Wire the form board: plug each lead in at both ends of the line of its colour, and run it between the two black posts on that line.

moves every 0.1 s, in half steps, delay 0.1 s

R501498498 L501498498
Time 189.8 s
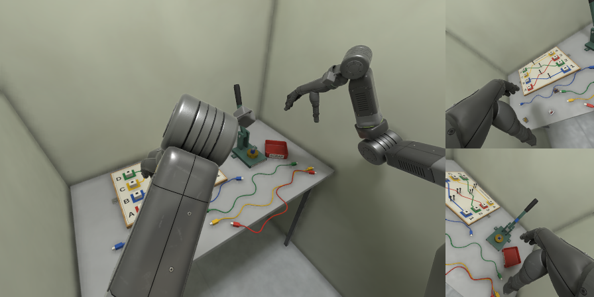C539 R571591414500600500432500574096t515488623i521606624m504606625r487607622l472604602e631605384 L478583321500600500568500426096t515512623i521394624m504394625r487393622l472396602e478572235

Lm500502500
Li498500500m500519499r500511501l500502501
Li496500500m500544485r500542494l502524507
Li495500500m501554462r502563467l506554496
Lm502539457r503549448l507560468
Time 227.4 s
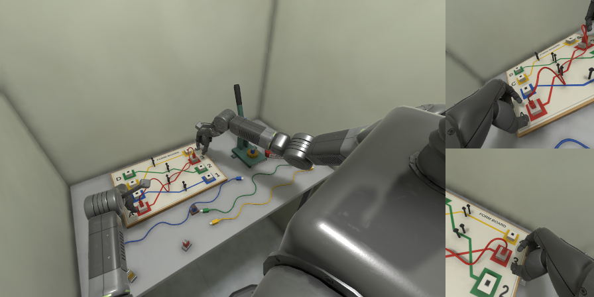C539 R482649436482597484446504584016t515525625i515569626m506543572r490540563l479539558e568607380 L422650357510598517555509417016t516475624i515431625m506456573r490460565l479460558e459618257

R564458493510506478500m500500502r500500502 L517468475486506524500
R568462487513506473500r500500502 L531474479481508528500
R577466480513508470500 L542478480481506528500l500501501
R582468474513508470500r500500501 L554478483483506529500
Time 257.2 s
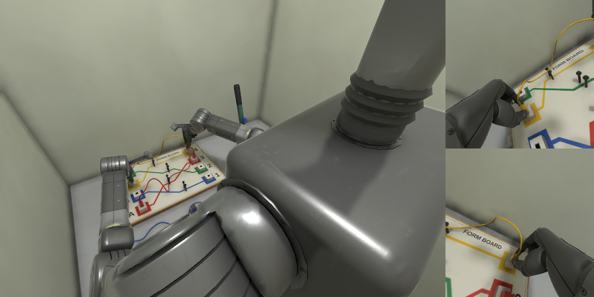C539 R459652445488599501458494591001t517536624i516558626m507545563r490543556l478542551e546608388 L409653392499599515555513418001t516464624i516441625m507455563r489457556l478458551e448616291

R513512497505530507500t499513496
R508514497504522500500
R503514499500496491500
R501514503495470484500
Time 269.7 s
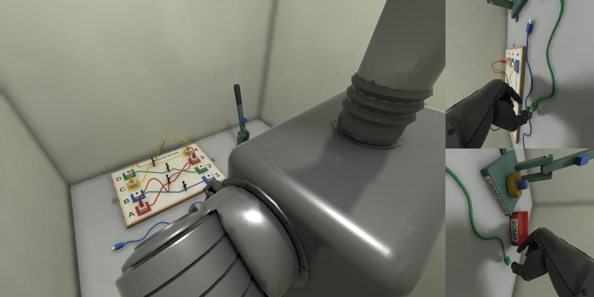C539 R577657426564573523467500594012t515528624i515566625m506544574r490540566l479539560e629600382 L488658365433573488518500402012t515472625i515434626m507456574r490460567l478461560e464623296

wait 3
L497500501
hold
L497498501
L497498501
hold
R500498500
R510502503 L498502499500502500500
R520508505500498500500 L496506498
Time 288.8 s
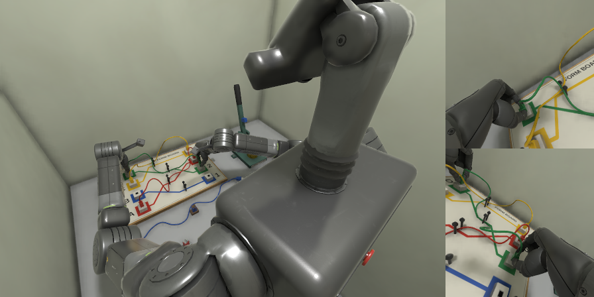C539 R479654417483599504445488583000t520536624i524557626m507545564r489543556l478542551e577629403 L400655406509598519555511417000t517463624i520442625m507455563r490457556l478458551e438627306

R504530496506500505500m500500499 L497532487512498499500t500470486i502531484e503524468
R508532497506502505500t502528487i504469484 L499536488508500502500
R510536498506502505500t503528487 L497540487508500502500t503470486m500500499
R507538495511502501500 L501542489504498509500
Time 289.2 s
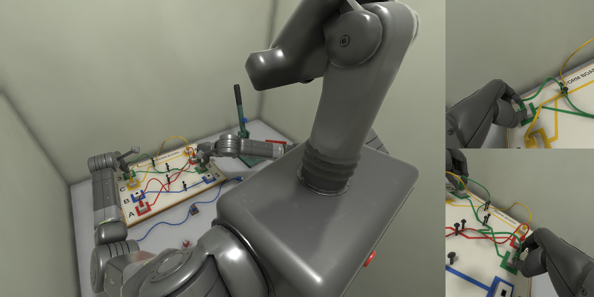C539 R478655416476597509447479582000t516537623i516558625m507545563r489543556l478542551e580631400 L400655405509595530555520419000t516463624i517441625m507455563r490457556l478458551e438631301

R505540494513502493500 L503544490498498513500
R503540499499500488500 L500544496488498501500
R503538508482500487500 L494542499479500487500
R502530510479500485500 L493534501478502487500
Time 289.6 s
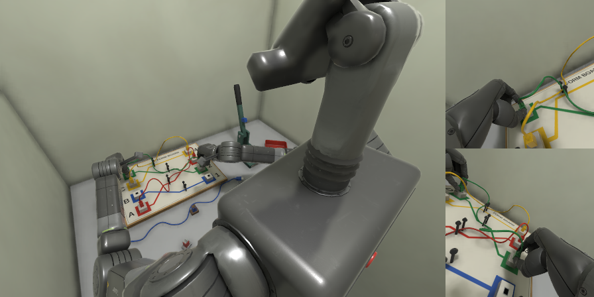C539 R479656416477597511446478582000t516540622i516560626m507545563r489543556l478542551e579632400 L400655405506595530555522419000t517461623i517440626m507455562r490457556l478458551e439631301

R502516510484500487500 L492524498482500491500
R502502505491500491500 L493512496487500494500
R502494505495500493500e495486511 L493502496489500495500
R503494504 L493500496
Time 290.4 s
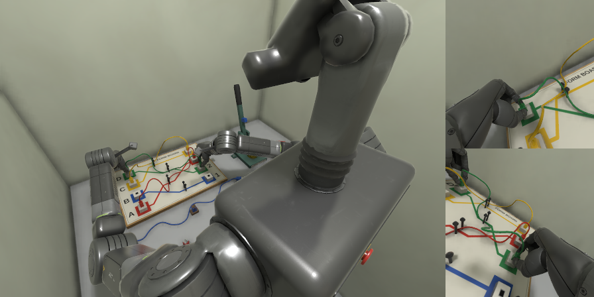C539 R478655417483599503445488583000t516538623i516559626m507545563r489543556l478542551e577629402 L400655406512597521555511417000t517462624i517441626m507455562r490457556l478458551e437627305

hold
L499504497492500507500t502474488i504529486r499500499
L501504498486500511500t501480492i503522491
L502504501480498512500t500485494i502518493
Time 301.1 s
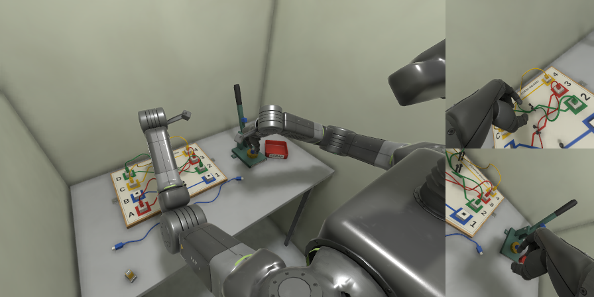C539 R531626407522597510455501589012t515527625i515565625m506544574r490540566l478539559e602609396 L447627405508600504544500410012t515472624i515434625m506457574r490460566l478461560e478616317

hold
hold
R499498497 L493498478
R492498497e496488505 L484498456e473516464
R487500495e493484506 L477500434e466524449
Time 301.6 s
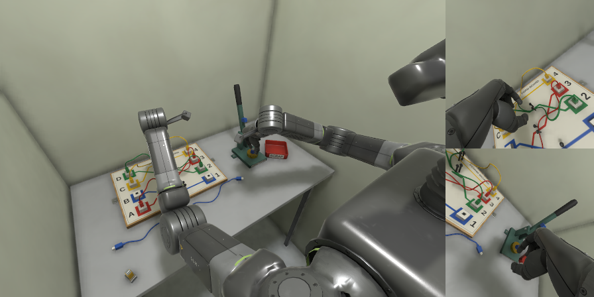C539 R530627407522597510455501589012t515527625i515565625m506544574r490540566l478539559e602608397 L445627400508600504545500410012t515472624i515434625m506457574r490460566l478461560e475618313

R487502495e492486505 L472502421
R484504496 L468504409
R482506496 L466506402
R481508495501502498500 L465508399497500503500
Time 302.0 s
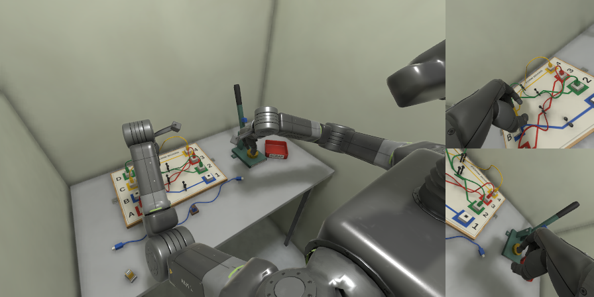C539 R527628406522597510455501589012t515527625i515565625m506544574r490540566l478539559e599606397 L439628384508600504545500411012t515472624i515434625m506457574r490460566l478461560e469625299

R481512495502504494500 L467512400492498510500
R480516497505506487500 L468516403489496519500
R480520497506510483500e455476494 L469520405484494526500
R481526495507512481500e454458498 L471524410481494529500
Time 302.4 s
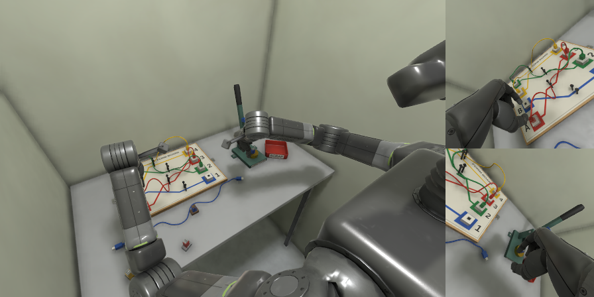C539 R522631405530595512458502591012t515527625i515565625m506544574r490540566l478539559e591604395 L431631362497600498547500412012t515472624i515434625m506457574r490460566l478461560e466630283

R484530496508512479500e453456495 L475528418480494531500
R486534497508512479500e448466489 L480534427479494533500
R485538499508514479500e447476482 L482536434479494533500
R487542500508514479500e445486475 L485542443479494533500
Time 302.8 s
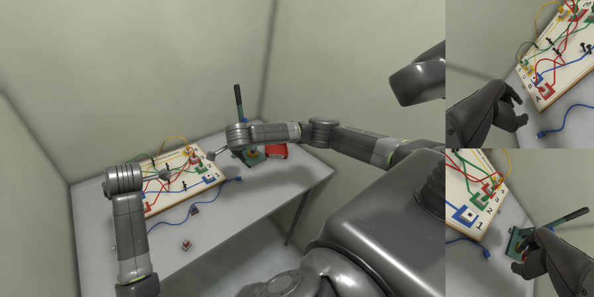C539 R519638405545588513468502595012t515527625i515565625m506544574r490540566l478539559e580597393 L424638344474595483551499414012t515472624i515434625m506457574r490460566l478461560e466633267

R490544498508512479500e447496470 L488544453479494533500
R492546497507510481500e450508467 L494548466482494532500e523522468
R494548498507510481500 L497548473483494530500e526524476
R496544499506510483500 L500546483484494526500
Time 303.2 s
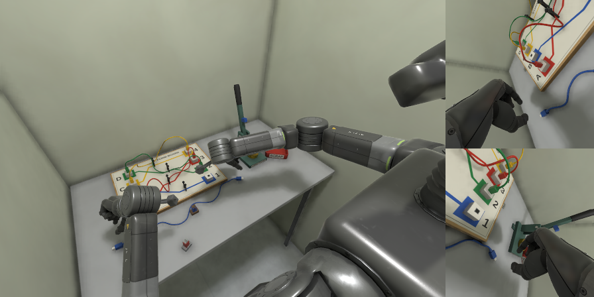C539 R517648404560579513477502597012t515527625i515565625m506544574r490540566l478539559e570598386 L421648334454583469555499417012t515472624i515434625m506457574r490460566l478461560e470637258

R498538499507508488500 L500538489488494521500
R500534500505504493500 L500534494493498512500
R502528501501502498500 L501528496496500505500
R503516499 L503514499
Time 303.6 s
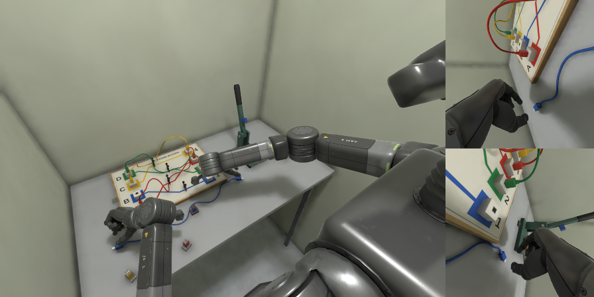C539 R516657405567573512483500598012t515527625i515565625m506544574r490540566l478539559e565602380 L420657332445573461558500418012t515472624i515434625m506457574r490460566l478461560e472639256

hold
L503498499
hold
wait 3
R504496501
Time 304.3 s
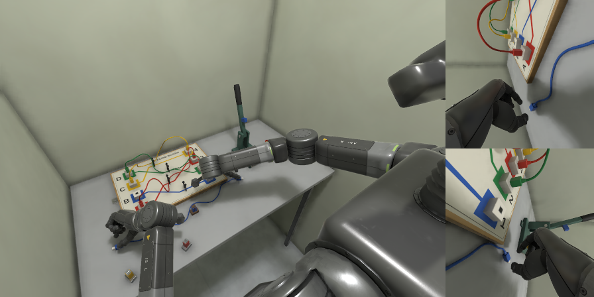C539 R516658404567573512483500598012t515527625i515565625m506544574r490540566l478539559e565602380 L420658332445573461558500418012t515472624i515434625m506457574r490460566l478461560e473639256

hold
hold
hold
R503510497 L502510501499500502500
R505522498500502500500 L503522499
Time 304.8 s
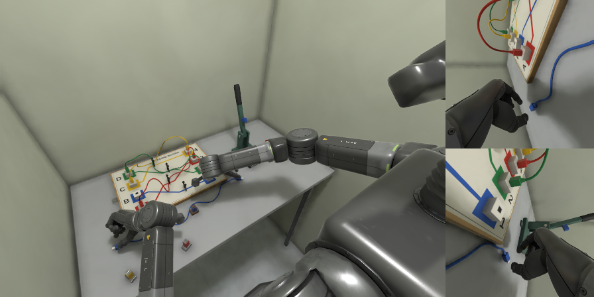C539 R516659405567573512483500598012t515527625i515565625m506544574r490540566l478539559e565603380 L420659332444573461558500418012t515472624i515434625m506457574r490460566l478461560e473639256

R505528498 L504526500
R504526500 L504524500
R504520500 L502518501
R503512499 L502512501
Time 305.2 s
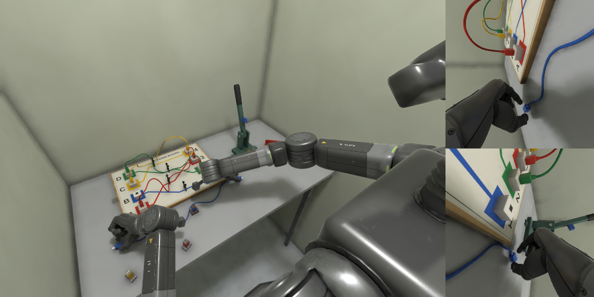C539 R517664404567573511484500599012t515527625i515565625m506544574r490540566l478539559e565606378 L420664332444573460558500418012t515472624i515434625m506457574r490460566l478461560e474641255

hold
R503500499
Rt500505499i500498500 Lt500498500i500502500
Rt500508499i500496500 Lt500495500i500504500
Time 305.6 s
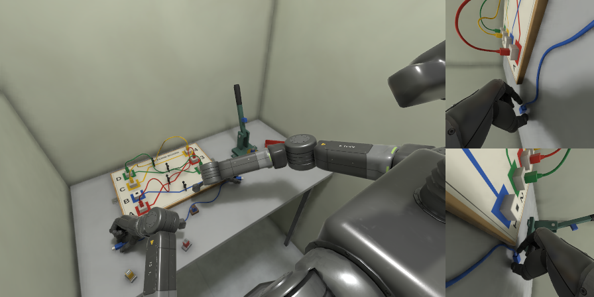C539 R517665404567573511484500599011t515528625i515565625m506544574r490540566l478539559e564606378 L420666332444573461558500418011t515472624i515435625m506457574r490460566l478461560e475641255

Ri500496500
Rt500504500i500495500 Lt500496500i500504500
Rt500503500i500495500 Lt500497500i501504500
Rt500501500i500498500 Lt500497500i501504500
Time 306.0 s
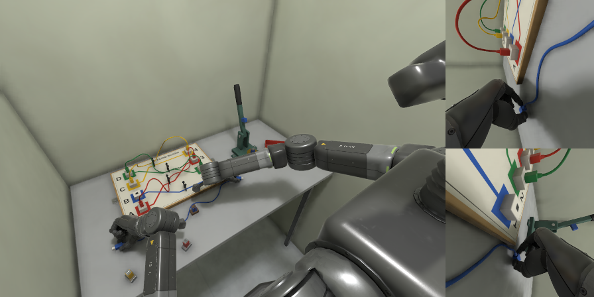C539 R517665404567573511484500599003t515534624i515560626m506544574r490540566l478539559e565606378 L420666332444573461558500418004t515467624i516439625m506457574r490460566l478461560e475641255

Rt501505498i501495498m500500499r500500499l500500499 L503498499t500496500i501504500
Rt501510496i502490496m500500497r500500497l501500497 Lt500499500i500502500
Rt501511496i502490496 Lt500495498i500506498m500500499r500500499l501500499
Rt501512497i501490497m500500497r500500497l501501497 Lt501490497i501510496m500500497r500500497l501500497
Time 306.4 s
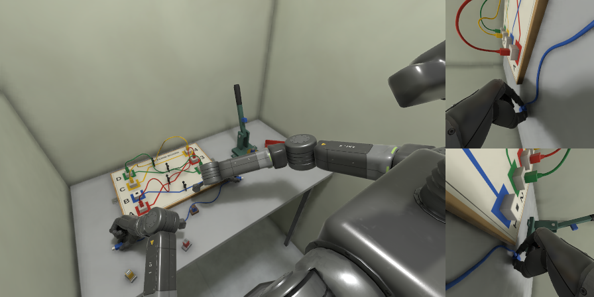C539 R517665404567573511484500599001t515535624i516559625m506544572r490540564l479539557e565606378 L420666332444573461558500418002t515466624i516441626m506457574r490460566l479461560e475641255

Ri501490497m500500497r500500497 Lt501489496i502511496
Rm500500497l500500498 Lt501488496i502511496m500500497r500500497l501500497
Rm500500497r500500497l500500498 Lm500500497r500500497
Lt501489497m500500497r500500497l500500498
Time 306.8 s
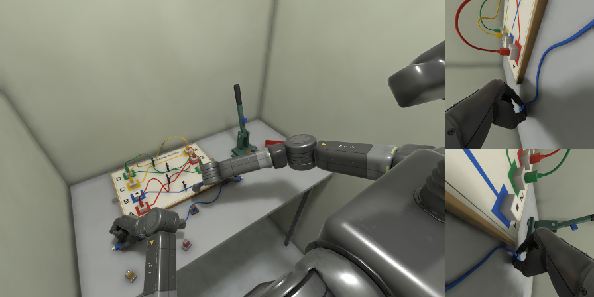C539 R517665404567573511484500599001t515536624i516559625m507544568r490540560l479540554e565606378 L420666332444573461558500418001t515465624i516442625m506456569r490460561l479461556e475641255

Rm500500497r500501497l500501498 Lm500500497r500500497l500500498
R502496501 L502494501
R502480501m500500497r500501498l500501498 L502480501m500500497r500499497l500499498
R502462501 L502462501
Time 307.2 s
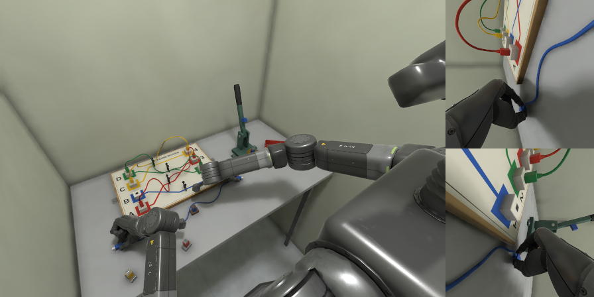C539 R517664404567573511483500599001t515536624i516559625m507544565r490541558l478541552e565605378 L420664332444573461557500418001t515465624i516442625m506456567r490460559l479460554e474641255

R503444499m500501498r500501499l500501499 L504442501503500499500m500500497l500499498
R501430498498498506500e509460527 L506426502503500497500
R498416499494492515500e525444543 L505412504509500488500m500499498r499499499l500499499
R499406502492488523500t502511496m500500499r500501499e538432553 L506406507514500480500
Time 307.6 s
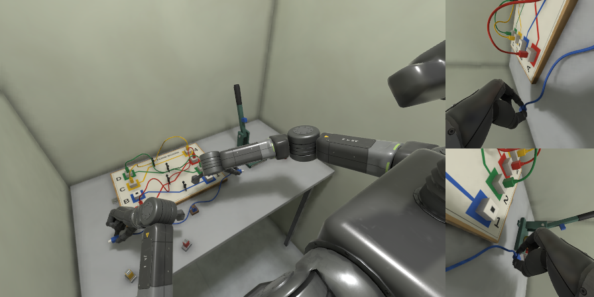C539 R516650404563577512481501598001t515536624i516559625m507545563r490542557l478542551e568597385 L421650333447577463557500418001t515465624i516442625m507456564r490459557l478459552e471638258

R500406500490486528500e543422552 L509406510515500476500
R498412499487484529500e545420545 L510412514516502474500r500499499l500499499
R496424499487484529500e544426536 L509422516519502473500
R494434498487486529500e545444529 L507432515518502475500
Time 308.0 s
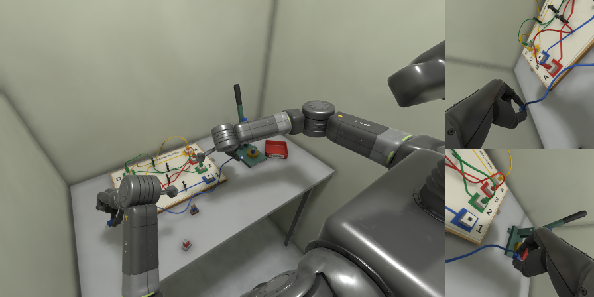C539 R514632404543589511469503595001t515536624i516559625m507545563r490543556l478542551e578580395 L423632336463589475556500417001t515465624i516442625m507455563r490458556l478458551e466633267

R496446499487486529500e548470526 L507444515516500474500
R496454500489486530500e549488522 L506452517516500474500
R497464503490484528500e553496519 L503462520518500475500
R497472503488484527500 L499472519518502475500
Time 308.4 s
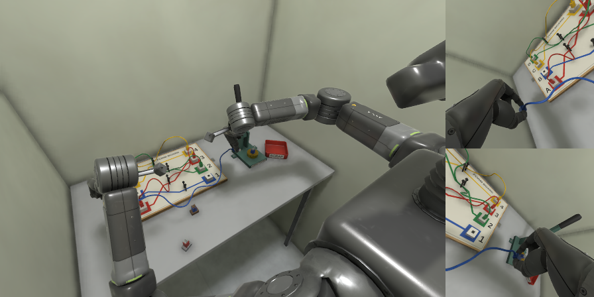C539 R512622404522597507457503590001t515536624i516559625m507545563r490543556l478542551e589576400 L424622340481597487556499417001t515465624i516442625m507455563r490458556l478458551e463630276

R499482502488486527500 L497482520517502477500
R499490504490486528500e550530514 L494488521517500477500
R500496506491488524500 L495496519514500480500
R500500506493490519500 L493500519510500485500
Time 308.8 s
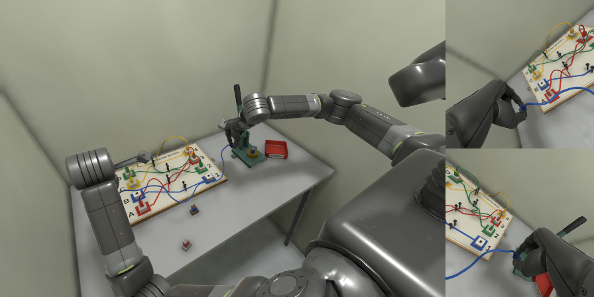C539 R510620405500600499447501585001t515536624i516559625m507545563r490543556l478542551e600581403 L423620346500600500555499417001t515465624i516442625m507455563r490458556l478458551e463628281

R497502508496494511500 L490502520507500492500
R497506508 L490504520
R499506504 L493504512
hold
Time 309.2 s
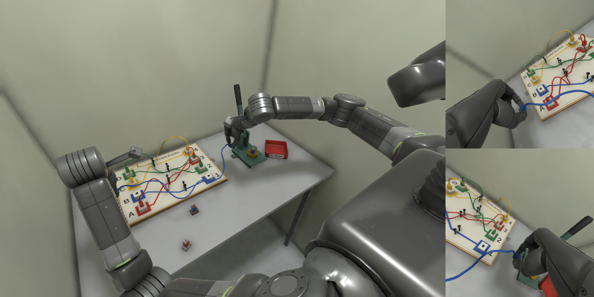C539 R509622406497600498445500584001t515536624i516559625m507545563r490543556l478542551e602583403 L421621350503600502555500416001t515465624i516442625m507455563r490458556l478458551e464628284

R503498499
hold
hold
hold
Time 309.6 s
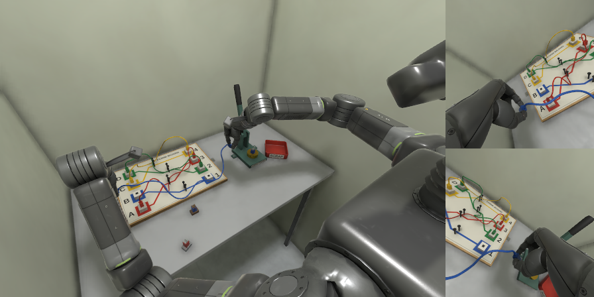C539 R509622406497600498445500584001t515536624i516559625m507545563r490543556l478542551e602583403 L421621350503600502555500417001t515465624i516442625m507455563r490458556l478458551e464628284

hold
R500498511502500501500 L500496511501500503500
R498498523505500504500 L496498522503500503500
R495500532507500505500 L495500532505500504500
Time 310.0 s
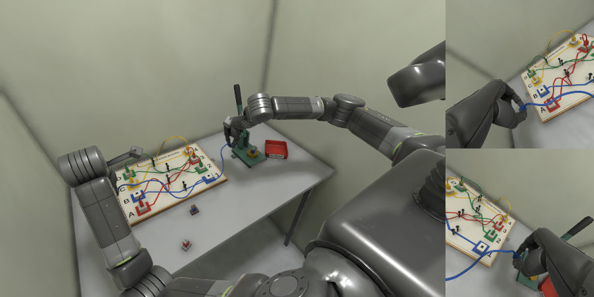C539 R509622410496600500445497584001t515536624i516559625m507545563r490543556l478542551e602583403 L420622353501600503555502417001t515465624i516442625m507455563r490458556l478458551e464627285

R494502538507500505500 L494500538509500505500
R492506546508500507500 L493504547511500506500
R492510550510500508500 L493508548511500506500
R491514552512500509500 L489514552512500509500
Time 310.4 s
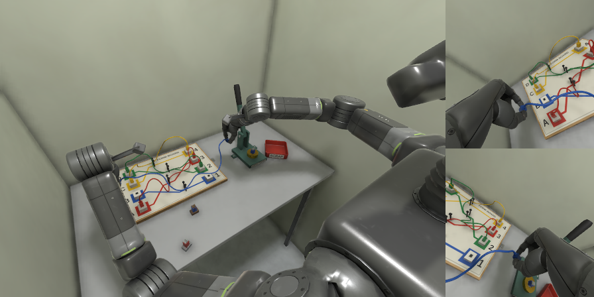C539 R506623419492600506446491583001t515536624i516559625m507545563r490543556l478542551e603585403 L418623362498600509555509417001t515465624i516442625m507455563r490458556l478458551e465627289

R489518552514500509500 L489518552512500509500t502489496r500499500
R492522546512502507500e501510498 L492520546512500509500
R494522538511502506500 L494520538510500508500
R495518532507500505500 L495520532507500505500
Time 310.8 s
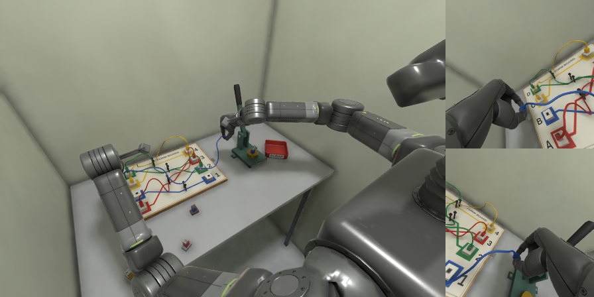C539 R504629430487598515447480582001t515536624i516559625m507545563r490543556l478542551e603587403 L415629373492598518554519418001t516465624i516442625m507455563r490457556l478458551e468629292

R497518525 L497518526
R498512518 L498512518502500501500
R497510514 L498508512
L500502506
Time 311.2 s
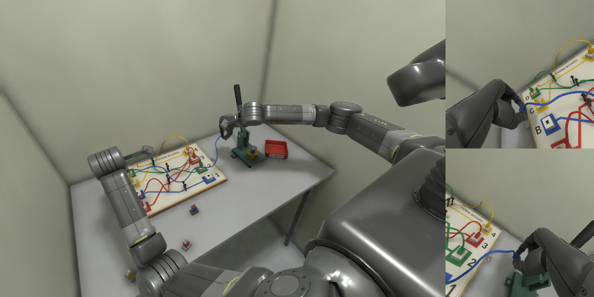C539 R503632435486598515447480582001t515536624i516559625m507545563r490543556l478542551e602589402 L414632378491598519554520418001t516465624i516442625m507455563r490457556l478458551e469629294

R502500501502500501500
hold
hold
hold
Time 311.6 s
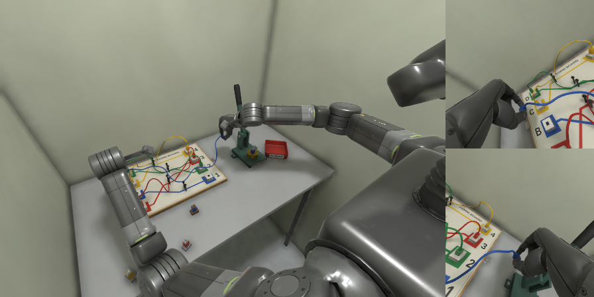C539 R503632435486598516447479582001t515536624i516559625m507545563r490543556l478542551e602590402 L414632378491598519554520418001t516465624i516442625m507455563r490457556l478458551e469629294

hold
R499498504 L499498504
R497500509 L497502509
R495508509 L496508511
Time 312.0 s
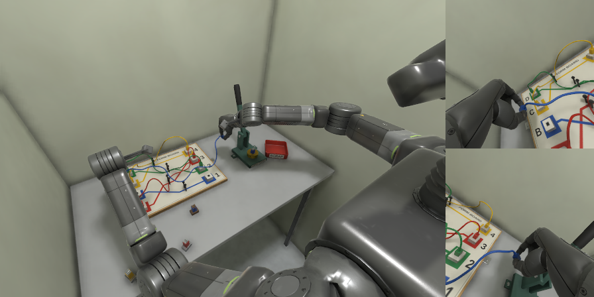C539 R502632436486598516447479582001t515536624i516559625m507545563r490543556l478542551e602590402 L414632379492598519554520418001t516465624i516442625m507455563r490457556l478458551e469628295

R497516509 L497514509
R498522506 L500522506
R501528503 L501528503
R501534498 L501534498
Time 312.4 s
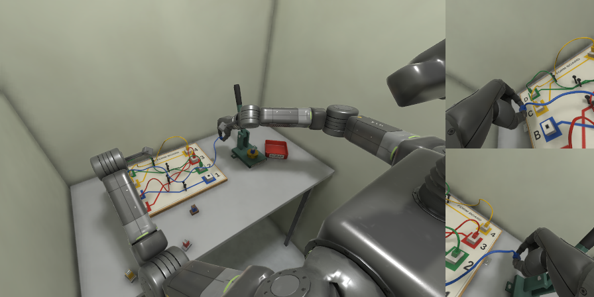C539 R501637437486598516447479582001t515536624i516559625m507545563r490543556l478542551e601592401 L413637380492598519554520418001t516465624i516442625m507455563r490457556l478458551e470629295

R500536496 L498534495
R492532488t503511496 L492532486
R484524479e481508493 L484524479
R478512473 L478512473
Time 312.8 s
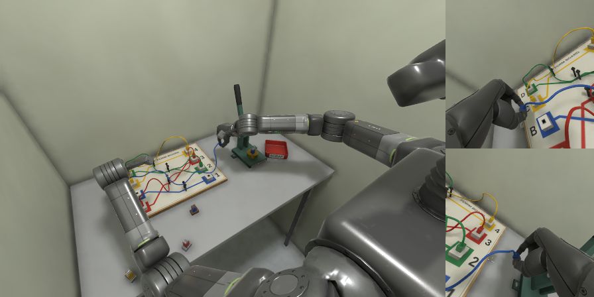C539 R499645435486598516447479582001t516536624i516559625m507545563r490543556l478542551e598596400 L411644378492598519554520418001t516465624i516442625m507455563r490457556l478458551e471631292

R480500473 L480502473
R493498467 L491498484
R507498464497500503500 L504496495501500498500
R512500466490498511500 L511496500504500489500
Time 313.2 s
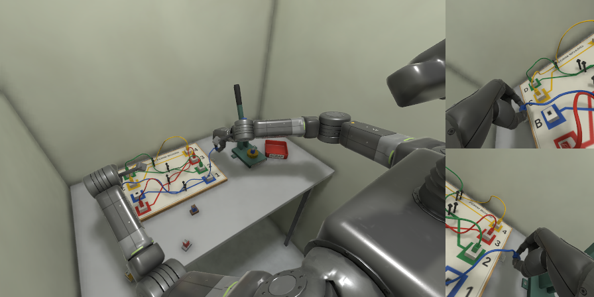C539 R496645428485598515447479582001t516536624i516559625m507545563r490543556l478542551e597597399 L408645374492598519554520418001t516465624i516442625m507455563r490457556l478458551e470632289

R512500468484496520500 L511496500506502479500
R507500464480496525500 L507498498508502473500
R504500461477496528500 L507500498507502469500
R500502460476496530500e537522499 L507502498508502467500
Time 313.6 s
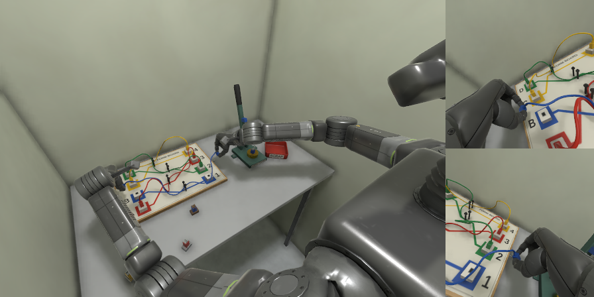C539 R497646420469595501448482583001t516536624i516559625m507545563r490543556l478542551e605602400 L410646375511596524556514418001t516465624i516442625m507455563r490457556l478458551e469630291

R496504460474494529500 L508500501509500465500
R492506463475494527500 L510504502509500465500
R490506464476494530500 L509502503510502467500
R488506468476496530500 L510506502510502467500
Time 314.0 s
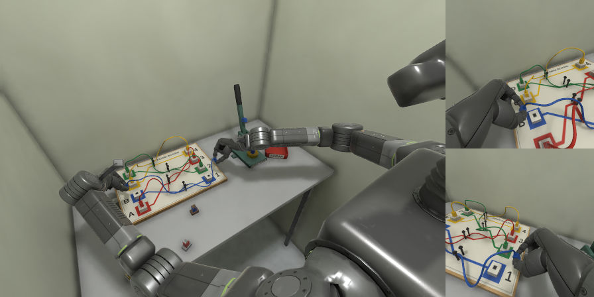C539 R494647410447583481448487584001t516536624i516559625m507545563r490543556l478542551e611608398 L413647376539587531558504418001t516465624i516442625m507455563r490457556l478458551e467626294

R488508470476496530500t501510497 L509504503508502467500
R487508476477496528500 L509506503507502469500
R490508481480496525500 L509504503508500473500
R490508486483496522500 L509506503506500477500
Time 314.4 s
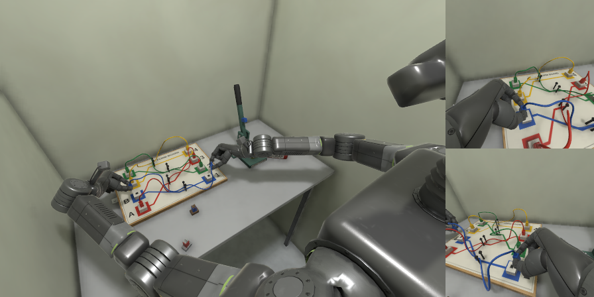C539 R491648405435569468448490585002t515536624i516559625m507545563r490543556l478542551e614616394 L415648376556575535557496418001t516465624i516442625m507455563r490457556l478458551e465622296

R492506488485496518500 L509504503505500481500
R495504492490498511500 L508504503503500486500
R495504492495500507500 L508504503503500492500
hold
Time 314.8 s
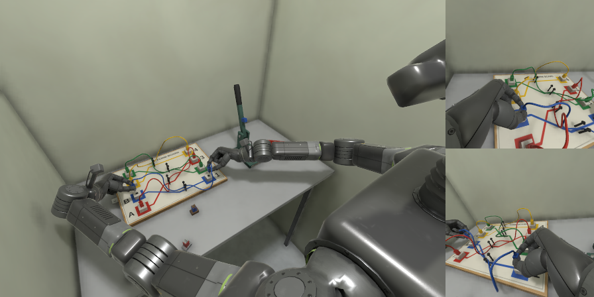C539 R489650403429559462447492585002t515536624i516559625m507545563r490543556l478542551e614619392 L417649378564567537556492418001t516465624i516442625m507455563r490457556l478458551e464620298

L504498500
hold
hold
R502504501504500501500 L503504499501502503500
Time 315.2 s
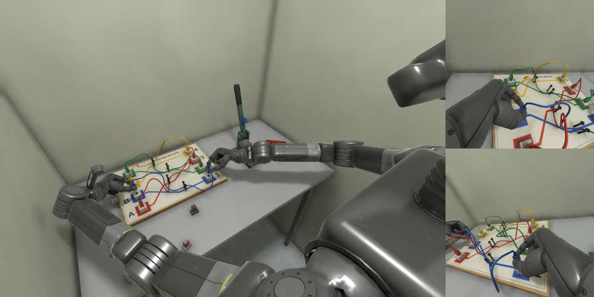C539 R488650403429559462448491585002t515536624i516559625m507545563r490543556l478542551e614619392 L417649378564567537556492418001t516465624i516442625m507455563r490457556l478458551e464620298

R504512501509502503500 L503510499502504505500
R502514501t502512496i502489496 L504512500
R501512498 L505512498
R503508499 L503508499
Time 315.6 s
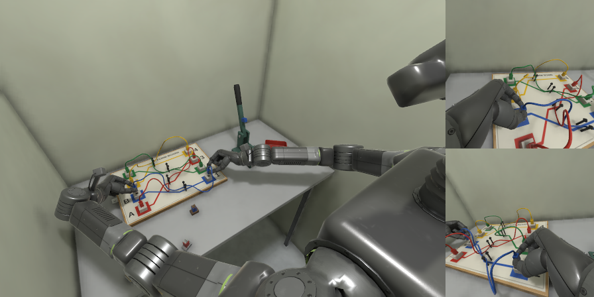C539 R488653403428560465448487585001t515536624i516559625m507545563r490543556l478542551e614623390 L417653377563568537555494417001t516465624i516442625m507455563r490457556l478458551e465621298

R503508499 L503506499
R502506501 L503504499
R501506498503500499500 L503506499499500502500
R501502498507502488500 L504502501494500511500
